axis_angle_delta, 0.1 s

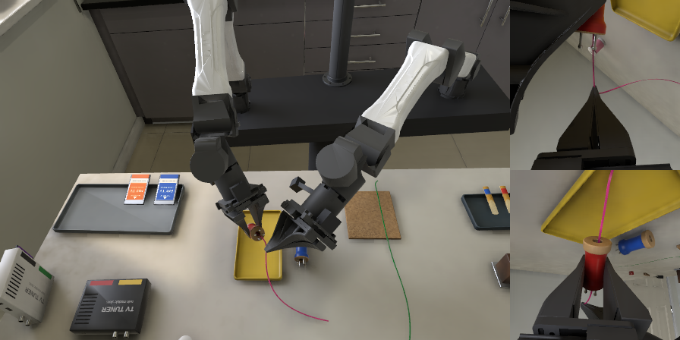R 493 -250 70, 55 40 -73, -54 84 6, 22. L 560 -213 120, 60 -69 -41, 19 62 -76, 0. Camera 870 -183 671, -67 -8 -74, -1 100 -10

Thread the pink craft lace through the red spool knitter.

right gripper: 1.2
left position: -1.1 0.9 -1.9; rotation: 0.66 0.75 -0.03 2.6; gripper: 3.0
